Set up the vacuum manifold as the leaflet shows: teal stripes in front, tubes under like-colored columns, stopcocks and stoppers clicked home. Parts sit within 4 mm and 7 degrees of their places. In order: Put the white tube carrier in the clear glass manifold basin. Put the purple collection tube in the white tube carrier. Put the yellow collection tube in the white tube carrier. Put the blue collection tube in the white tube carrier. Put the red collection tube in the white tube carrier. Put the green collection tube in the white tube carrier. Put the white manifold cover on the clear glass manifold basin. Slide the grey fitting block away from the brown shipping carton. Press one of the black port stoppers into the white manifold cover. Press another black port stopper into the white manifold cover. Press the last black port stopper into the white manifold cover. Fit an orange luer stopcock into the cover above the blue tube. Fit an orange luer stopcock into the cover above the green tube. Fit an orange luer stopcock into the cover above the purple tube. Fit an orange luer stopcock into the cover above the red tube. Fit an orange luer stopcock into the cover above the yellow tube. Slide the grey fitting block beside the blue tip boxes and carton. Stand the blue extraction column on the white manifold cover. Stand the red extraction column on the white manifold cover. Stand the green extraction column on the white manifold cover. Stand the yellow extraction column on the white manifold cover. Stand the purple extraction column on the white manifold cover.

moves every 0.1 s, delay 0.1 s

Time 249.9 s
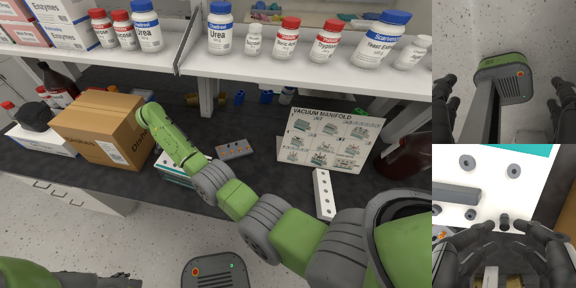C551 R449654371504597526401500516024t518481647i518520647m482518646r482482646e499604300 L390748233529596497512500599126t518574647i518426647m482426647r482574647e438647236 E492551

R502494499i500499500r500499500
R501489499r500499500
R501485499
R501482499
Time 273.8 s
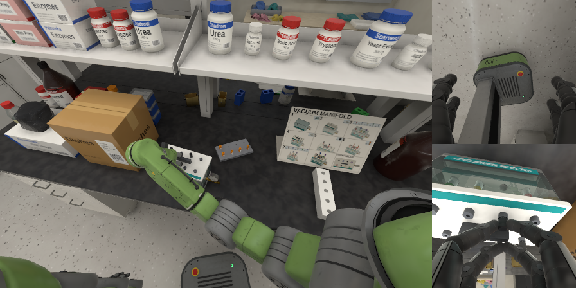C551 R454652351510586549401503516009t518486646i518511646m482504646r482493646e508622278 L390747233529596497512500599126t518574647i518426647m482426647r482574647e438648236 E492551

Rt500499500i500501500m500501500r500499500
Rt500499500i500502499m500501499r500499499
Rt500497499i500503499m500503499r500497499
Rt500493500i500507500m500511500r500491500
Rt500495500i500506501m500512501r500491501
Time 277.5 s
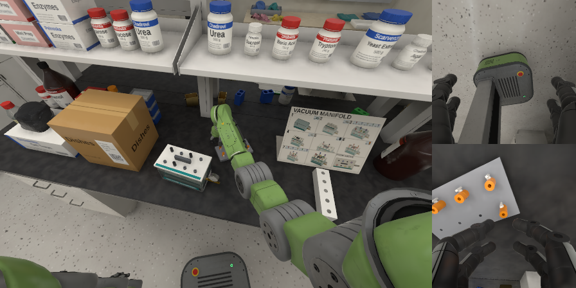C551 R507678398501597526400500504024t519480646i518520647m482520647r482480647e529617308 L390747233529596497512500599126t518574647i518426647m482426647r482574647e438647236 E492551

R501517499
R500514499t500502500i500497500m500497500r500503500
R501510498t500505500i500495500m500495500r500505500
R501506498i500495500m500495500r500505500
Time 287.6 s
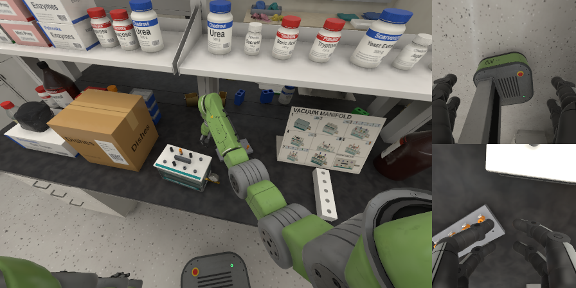C551 R500665382500600503401500513025t519479647i518520647m482520647r482480647e526611308 L390747233529596497512500599126t518574647i518426647m482426647r482574647e438647236 E492551

R534532512497490500500
R524528507
R513516503
R505505500
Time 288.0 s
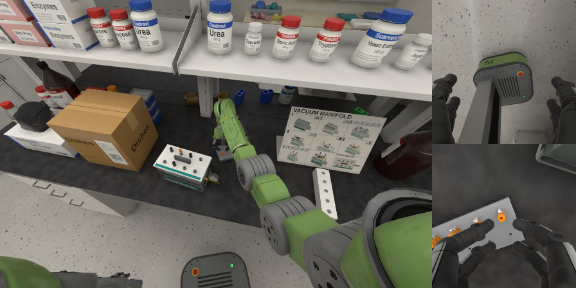C551 R511677386500600500400500504025t519479647i518520647m482520647r482480647e531612311 L390747232529596497512500599126t518574647i518426647m482426647r482574647e437647236 E492551

hold
hold
hold
hold
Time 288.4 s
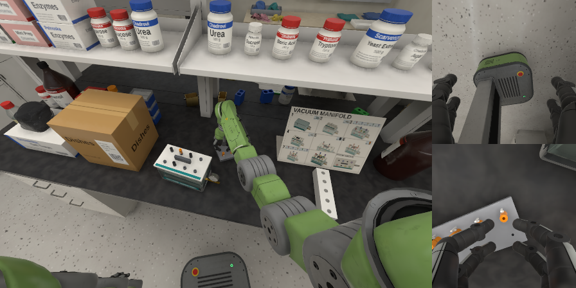C551 R511677386500600500400500504025t519479647i518520647m482520647r482480647e531612311 L390747233529596497512500599126t518574647i518426647m482426647r482574647e438647236 E492551

R501507500
R501514500500501501500
R501517499
R501514499t500503500i500497500m500497500r500503500
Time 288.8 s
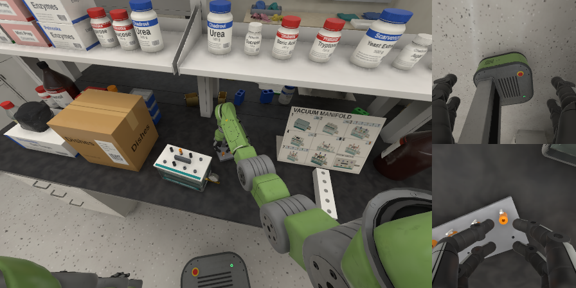C551 R510682386499600500400499505025t519479647i518520647m482520647r482480647e531613312 L390747232529596497512500599126t518574647i518426647m482426647r482574647e438647236 E492551

R501510499500500500500t500505500i500495500m500495500r500505500
R501506499t500505500m500495500r500505500
Rt500505500i500495500m500495500r500505500
Rt500505500i500495500m500495500r500505500
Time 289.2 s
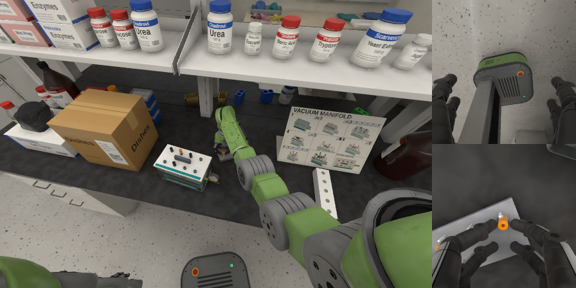C551 R511685386500600500400500505014t519485647i518515647m482515647r482485647e531614312 L390747232529596497512500599126t518574647i518426647m482426647r482574647e438647236 E492551

Rt500505500i500495500m500495500r500505500
Rt500503500i500498500m500495500r500505500
Rt500500499i500500499m500495500r500505500
Ri500500499m500495500r500505500
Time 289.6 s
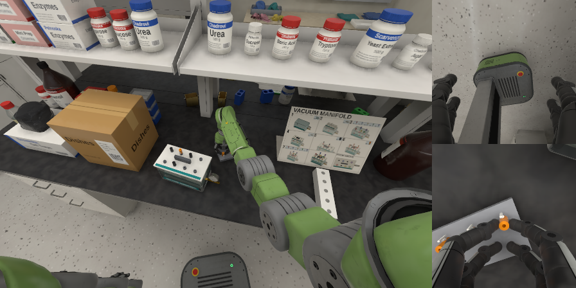C551 R511685386500600500400500505010t519487647i518514647m482509647r482491647e531614312 L390747232529596497512500599126t518574647i518426647m482426647r482574647e438647236 E492551

Rm500495500r500505500
Rt500506498i500492497m500495497r500505497
Rt500510497i500486495m500489494r500511494
Rt500513495i500482493m500485491r500515491
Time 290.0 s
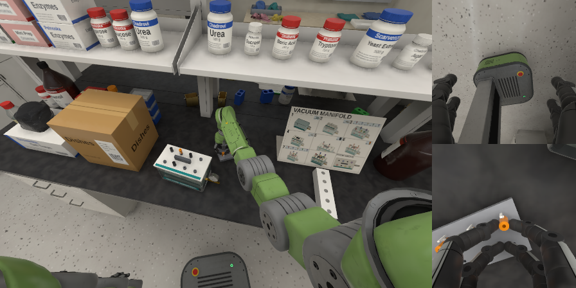C551 R511685386500600500400500505008t519488646i518513646m482506646r482494646e531614312 L390747232529596497512500599126t518574647i518426647m482426647r482574647e438647236 E492551

R501497499m500486493
R501493499
R501488499r500513493
R501485499
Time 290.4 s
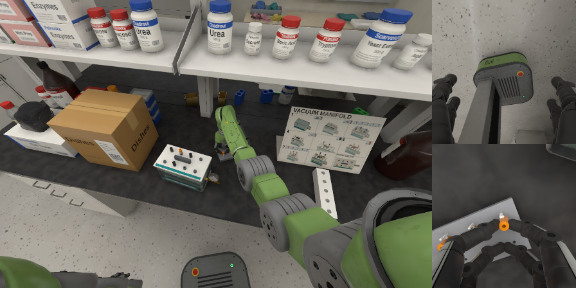C551 R511683386500600500400500505007t519489646i518512646m482505645r482495645e531613312 L390747232529596497512500599126t518574647i518426647m482426647r482574647e438647236 E492551

R501489499
hold
hold
hold
R503486490
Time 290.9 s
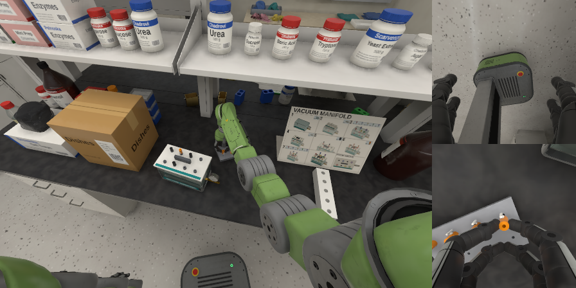C551 R511680386500600500400500505007t519489646i518512646m482505645r482494645e531613312 L390747232529596497512500599126t518574647i518426647m482426647r482574647e438647236 E492551

R504472481500501500500
R501460470500505500500e503502476 Le500500501
R495454462500510500500
R488453456499515500500
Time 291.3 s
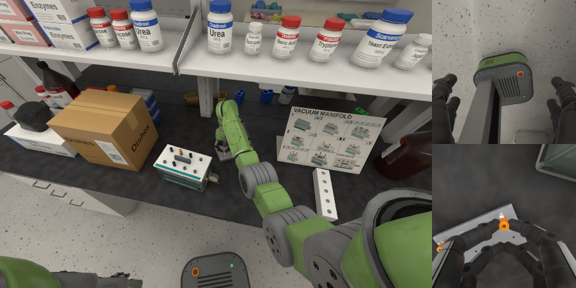C551 R510665375499600501401499512007t519489646i518512646m482505645r482494645e532615301 L390747232529596497512500599126t518574647i518426647m482426647r482574647e437647236 E492551

R481457455498519500500
R472464455498522500500e492487474 Le500500501
R465471455498524500500e491481473 Le500500501
R460480455498525500500e489481474 Le500500501
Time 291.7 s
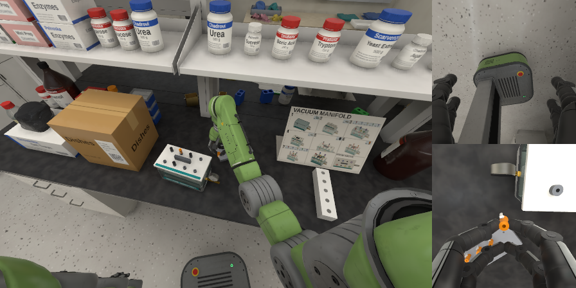C551 R501651360499600502407499536007t519489646i518512646m482505645r482494645e530611290 L390747233529596497512500599126t518574647i518426647m482426647r482574647e437647236 E492551

R457488458499525500500e488485478
R459498467499519500500e487492485
R466504477499512500500e488498493 Le501501500
R480505488
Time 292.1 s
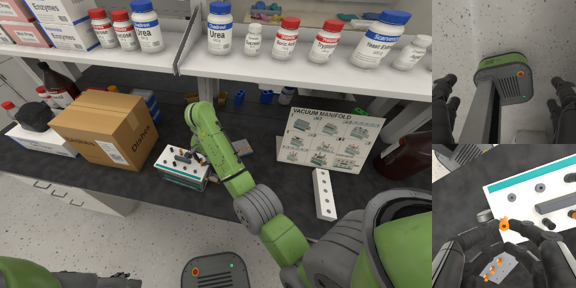C551 R484649345500600501422499563007t519489646i518512646m482505645r482494645e525608283 L390748233529596497512500599126t518574647i518426647m482426647r482574647e437648237 E492551

R493501495
R501499499
hold
R502499499500500501500
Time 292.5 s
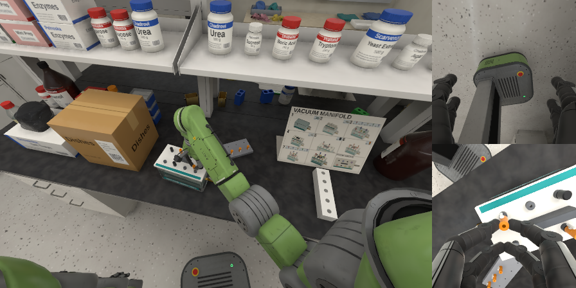C551 R481649343500600500424500565007t519489646i518512646m482505645r482494645e524608282 L390747233529596497512500599126t518574647i518426647m482426647r482574647e438648236 E492551

hold
R501500498
R501502498500501500500
R501503498
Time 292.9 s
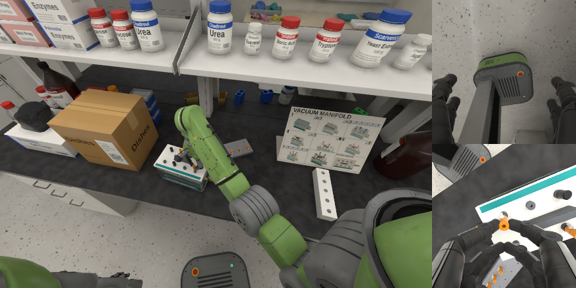C551 R480649343499600500424499565007t519489646i518512646m482505645r482494645e524608282 L390747233529596497512500599126t518574647i518426647m482426647r482574647e438648236 E492551

R501503499
R502503499
R502505499
R501504499
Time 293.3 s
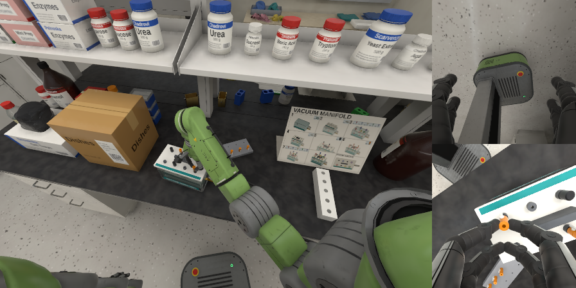C551 R481651343499600500424499565007t519489646i518512646m482505645r482494645e525610282 L390747233529596497512500599126t518574647i518426647m482426647r482574647e438647236 E492551

R501502499
hold
hold
R501499499
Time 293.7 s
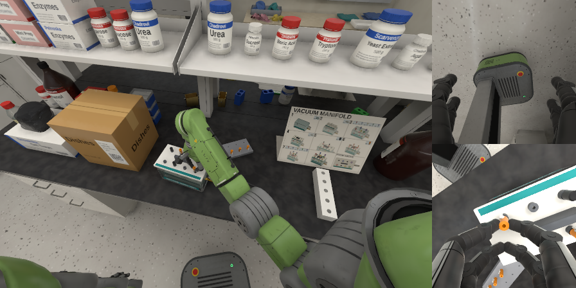C551 R481652343499600500424499565007t519489646i518512646m482505645r482494645e525610282 L390747233529596497512500599126t518574647i518426647m482426647r482574647e438647236 E492551

R501500499t500517492i500476488m500480488r500521488
R501501499t500520490i500472485m500476485r500524485
R501503499m500475485r500525485
R501505499
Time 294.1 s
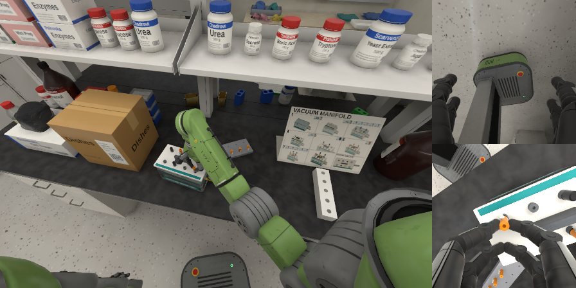C551 R480652343499600500424499565006t519490646i518512646m482505645r482495645e524610282 L390747233529596497512500599126t518574647i518426647m482426647r482574647e438647236 E492551

R501507499i500472485
R501510499
R502511499
R502511499
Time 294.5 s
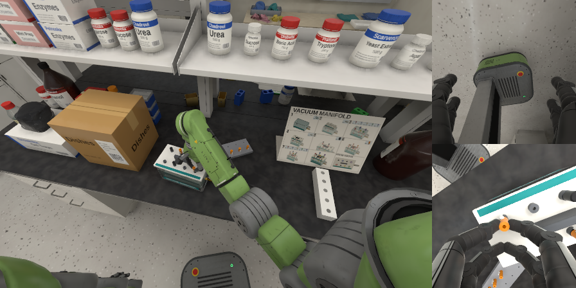C551 R480653343498600501424498565006t519490646i518512646m482505645r482495645e524611283 L389747233529596497512500599126t518574647i518426647m482426647r482574647e437648237 E492551

R501512499
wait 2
R501507499
R501502499
R501498499
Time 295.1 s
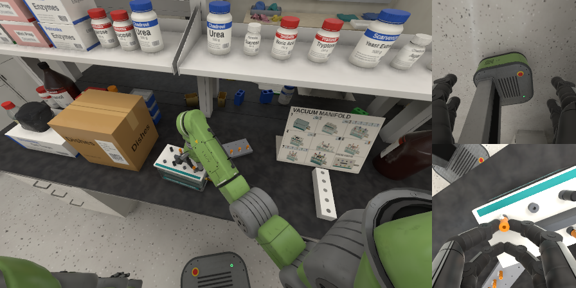C551 R480653343498600500424498565006t519490646i518512646m482505645r482495645e524611283 L389747233529596497512500599126t518574647i518426647m482426647r482574647e437648237 E492551

R501495499
hold
R501496498
hold
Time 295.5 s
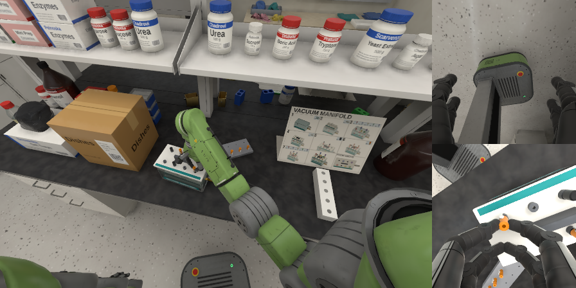C551 R480652342499600500424499565006t519489646i518512646m482505645r482495645e524610282 L390747233529596497512500599126t518574647i518426647m482426647r482574647e438647236 E492551

hold
R502500499
R501502499t500515493i500478489m500481490r500519490
Rt500505498i500492497m500493497r500507497
